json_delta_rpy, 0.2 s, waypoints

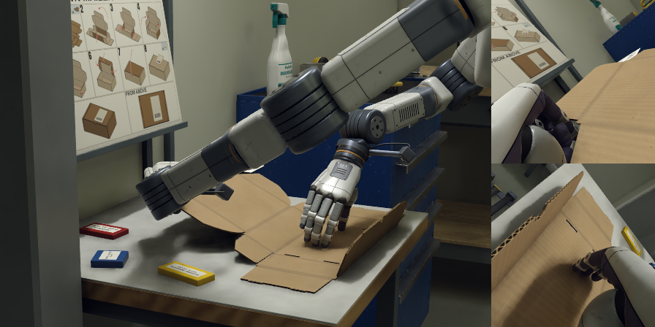R 385 -8 15, 19 2 -98, 0 100 2, 96, tips 15 -13 122, 21 102 125, 4 106 125, -13 107 122, -28 104 102. L 664 99 68, 31 -60 -74, -34 66 -67, 0, tips 21 -44 80, 18 -48 125, 6 -43 74, -10 -41 66, -22 -39 59. Base. Camera -64 1410 477, 40 -89 -22, -91 -41 1

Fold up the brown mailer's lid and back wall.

{"right": {"position": {"x": -3.8, "y": -30.3, "z": 20.2}, "rotation": {"roll": -0.1, "pitch": 3.4, "yaw": -5.9}, "grip": 0.70, "thumb": {"thumb_x": 0.4, "thumb_y": 20.5, "thumb_z": 3.3}, "index": {"index_x": 0.1, "index_y": -15.0, "index_z": 0.7}, "middle": {"middle_x": 0.0, "middle_y": -14.0, "middle_z": 0.6}, "ring": {"ring_x": 1.0, "ring_y": -12.0, "ring_z": 0.0}, "little": {"little_x": 0.0, "little_y": -8.5, "little_z": 4.5}}, "left": {"position": {"x": -6.5, "y": -9.3, "z": 16.5}, "rotation": {"roll": -0.5, "pitch": -0.2, "yaw": -1.3}, "thumb": {"thumb_x": 0.0, "thumb_y": 0.7, "thumb_z": 0.0}, "index": {"index_x": 0.0, "index_y": 0.1, "index_z": 0.1}, "middle": {"middle_x": -0.3, "middle_y": 0.1, "middle_z": -0.4}, "ring": {"ring_x": 0.0, "ring_y": 0.0, "ring_z": 0.1}, "little": {"little_x": 0.3, "little_y": 0.1, "little_z": 0.5}}, "base": {"forward": 0.0, "left": 0.1, "turn_left": 0.0}}
